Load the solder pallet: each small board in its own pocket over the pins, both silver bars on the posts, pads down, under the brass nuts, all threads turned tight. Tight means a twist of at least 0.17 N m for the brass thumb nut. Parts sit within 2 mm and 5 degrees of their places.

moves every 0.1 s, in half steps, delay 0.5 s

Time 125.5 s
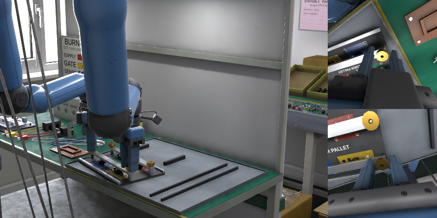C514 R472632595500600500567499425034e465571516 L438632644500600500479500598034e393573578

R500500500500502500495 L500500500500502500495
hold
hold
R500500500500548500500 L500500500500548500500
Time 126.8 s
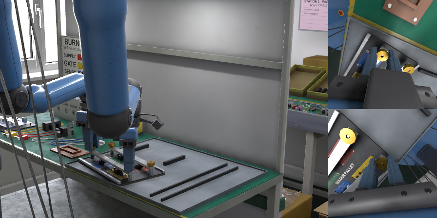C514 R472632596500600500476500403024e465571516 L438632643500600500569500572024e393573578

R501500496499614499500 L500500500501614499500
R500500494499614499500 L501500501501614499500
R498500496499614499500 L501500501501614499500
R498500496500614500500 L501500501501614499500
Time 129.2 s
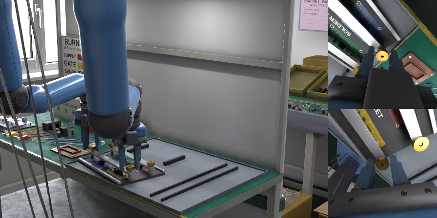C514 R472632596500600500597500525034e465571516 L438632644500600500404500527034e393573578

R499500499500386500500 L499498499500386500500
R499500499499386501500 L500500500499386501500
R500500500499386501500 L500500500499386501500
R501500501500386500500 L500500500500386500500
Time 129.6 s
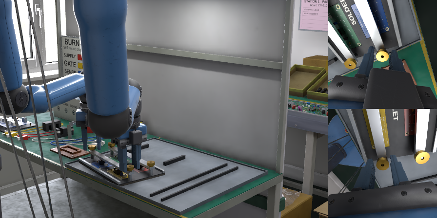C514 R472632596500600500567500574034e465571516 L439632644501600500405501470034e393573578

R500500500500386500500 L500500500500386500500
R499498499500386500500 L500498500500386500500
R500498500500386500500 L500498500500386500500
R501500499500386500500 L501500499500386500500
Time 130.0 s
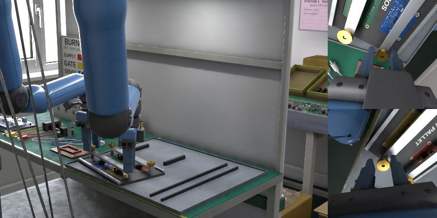C514 R472632595500600500486500599034e465571516 L438632644500600500462500408034e393573578

R500500500500386500500 L500500500499386499500
R500500500500386500500 L500500500499386499500
R500500500500386500500 L500500500500386500500
R500500500500386500500 L500500500500386500500
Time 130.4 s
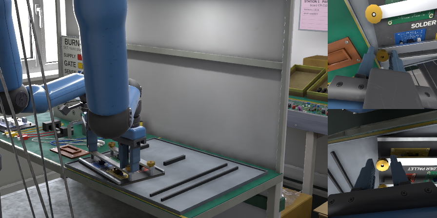C514 R472632596500600500415500553034e465571516 L438632644500600500546500411034e393573578

R500498500500386500500 L499498499500386500500
R500498500500386500500 L499498499500386500500
R500500500500386500500 L500500500500386500500
R500500500500388500500 L500500500499386499500
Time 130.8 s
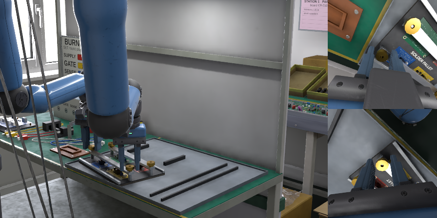C514 R472632596500600500409500459034e465571516 L439632644500600500599500489034e393573578

R500500500500386500500 L500500500499386499500
R500500500500386500500 L500500500500386500500
R499500499500386500500 L500500500500386500500
R499498499500394500486 L501498499500394500486
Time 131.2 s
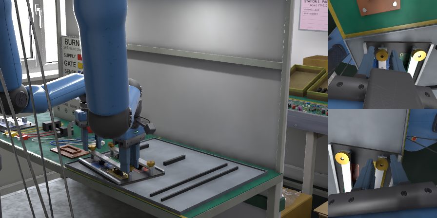C514 R472632596500600500462500407034e465571516 L438632644500600500579500561034e393573578

R501498499500434500500 L500498500500434500500
L500500500
R500500500
R500500500500500500500 L500500500500500500500
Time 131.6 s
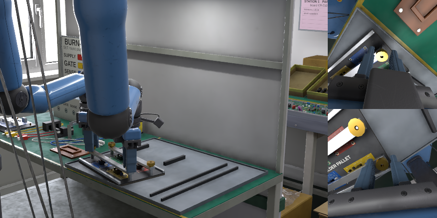C514 R472632596500600500546500411034e465571516 L438632644500600500504500600034e393573578

hold
R500500500500500500495 L500500500500500500495
hold
hold
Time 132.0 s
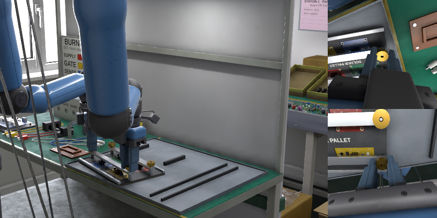C514 R472632596500600500570500429024e465571516 L439632644500600500475500597024e393573578

R500500500500548500500 L500500500500548500500
R500500500500598500500 L500500500500598500500
R500500500500614500500 L500500500500612500500
R501500499499614499500 L500500500500614500500
R500500497499614499500 L500500500500614500500
R500500497500614500500 L500500500500614500500
R500500497500614500500 L500500500500614500500
R500500497499614499500 L500500500501614499500
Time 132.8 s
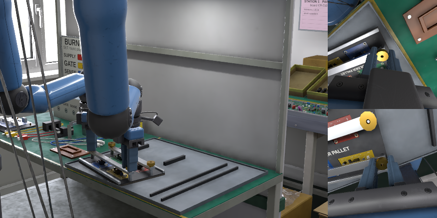C514 R472632596500600500530500405024e465571516 L439632644500600500522500598024e393573578

R500500497499614499500 L500500500501614499500
R500500497500614500500 L500500500501614499500
R500500497500614500500 L500500500501614499500
R498502496500614500500 L500500500500614500500
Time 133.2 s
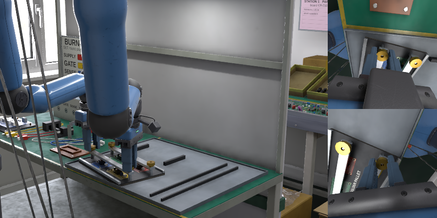C514 R472632596500600500446500416024e465571516 L438632643500600499589500546024e393573578

R498502496500614500500 L500500500500614500500
R498502496499614501500 L500500500501614499500
R498502496499614501500 L500500500501614499500
R498502496500614500500 L500500500500614500500
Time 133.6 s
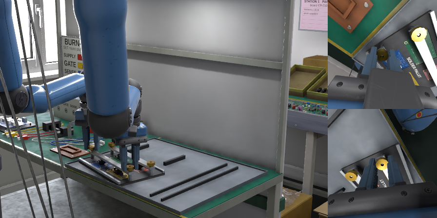C514 R472632596500600500401500487024e465571516 L438632643500600500592500462024e393573578

R497502497500614500500 L500500500500614500500
R497502497499612501500 L500500500501614499500
R497502497500612500500 L500500500501614499500
R497502497500614500500 L500500500501614499500
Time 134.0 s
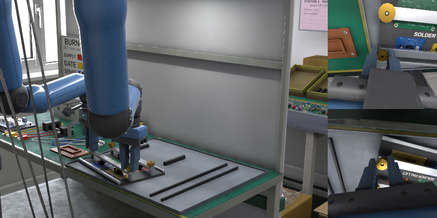C514 R472632596500600500434500575024e465571516 L438632644500600500519500402024e393573578

R497502497500614500500 L500500500501614499500
R497502497501614501500 L500500500501614499500
R499502499501614501500 L500500500501614499500
R499502499500606500510 L500500500501606499510
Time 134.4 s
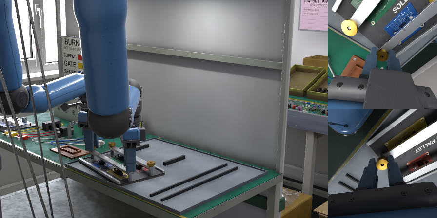C514 R472632596500600500504500600024e465571516 L438632644500600500446500416024e393573578

R499502499500566500500 L500500500501566499500
R499502499500524500500 L500500500500524500500
hold
R499498501500492500500 L500500500500492500500
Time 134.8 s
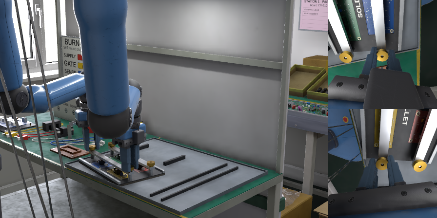C514 R472632596500600500579500561024e465571516 L438632644500600500401500487024e393573578

R500498500500452500500 L500500500500452500500
R500500500500408500500 L499500499500408500500
R500500500500390500500 L500500500500390500500
R500498500500388500500 L500500500500388500500
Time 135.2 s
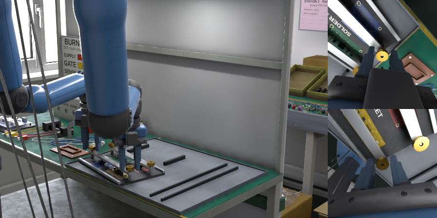C514 R472632595500600500597500524034e465571516 L438632644500600500404500528034e393573578

R500498500500388500500 L500498500500388500500
R500500500500388500500 L500498500500388500500
R500500500499388501500 L501500499500388500500
R500500500499388501500 L501500499500388500500
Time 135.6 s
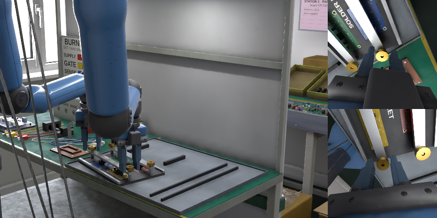C514 R472632595500600500575500566034e465571516 L438632644500600500402500481034e393573578

R500500500500388500500 L499500499500388500500
R499500499500388500500 L500500500500388500500
R499500499500390500500 L500500500499390499500
R500500500500388500500 L500498500499388499500
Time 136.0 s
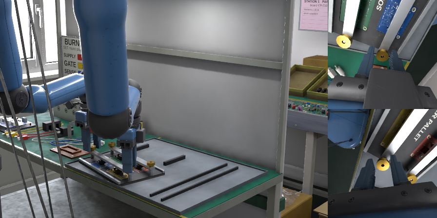C514 R472632596500600500500500600034e465571516 L438632644500600500450500413034e393573578

R500500500500388500500 L500500500500388500500
R500498500500388500500 L500500500499388501500
R500498500500388500500 L499500499499388501500
R501500499500388500500 L500498500500388500500
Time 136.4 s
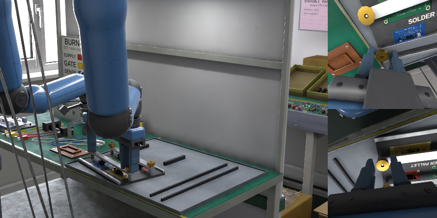C514 R472632595500600500424500565034e465571516 L439632644500600500533500405034e393573578

R500500500500388500500 L500500500500388500500
R500500500500388500500 L500500500500388500500
R500500500500388500500 L500498500500388500500
R500500500500388500500 L500498500500388500500
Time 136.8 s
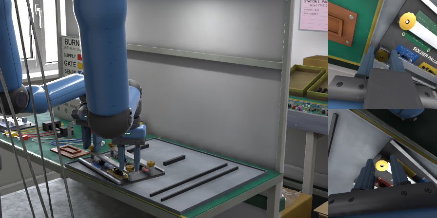C514 R472632596500600500401500486034e465571516 L439632644500600500593500463034e393573578

R500498500500388500500 L500500500500388500500
R500498500500396500486 L500500500500396500486
R500500500500436500500 L500500500500436500500
R500500500500478500500 L500500500500478500500
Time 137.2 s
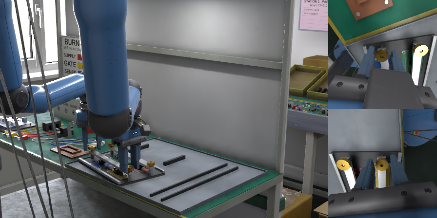C514 R472632596500600500446500416034e465571516 L439632644500600500589500546034e393573578

hold
hold
hold
R500500497500500500495 L500498500501500499495
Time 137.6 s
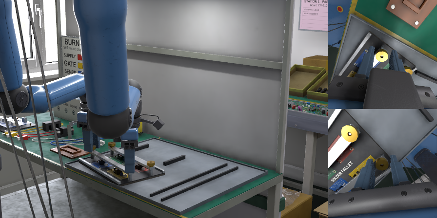C514 R472632596500600500521500402034e465571516 L439632644500600500531500595034e393573578

hold
hold
hold
hold
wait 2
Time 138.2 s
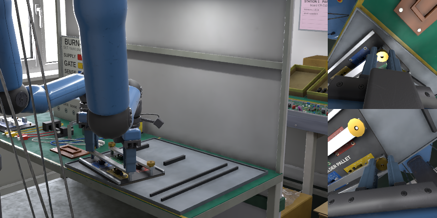C514 R472632596500600500525500403024e465571516 L438632644500600500527500596024e393573578

R500500497500548500500 L500498500500548500500
R500500497500596500500 L500498500500596500500
R500500497500612500500 L500498500501610499500
R500500497500612500500 L500498500501612499500
R500500497500612500500 L500498500500612500500
R500500497500614500500 L500498500500612500500
R500500497500614500500 L500498500501612499500
R500500497500614500500 L500498500501612499500
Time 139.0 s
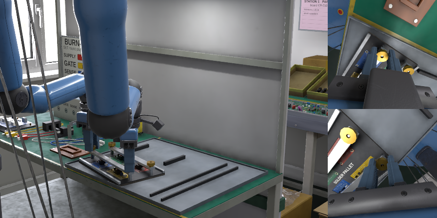C514 R472632596500600500480500402024e465571516 L438632644500600500567500574024e393573578

R500500497500614500500 L501498499501612499500
R500500497500614500500 L501498499501612499500
R500500497500614500500 L500498500500612500500
R498500496500614500500 L500498500500612500500
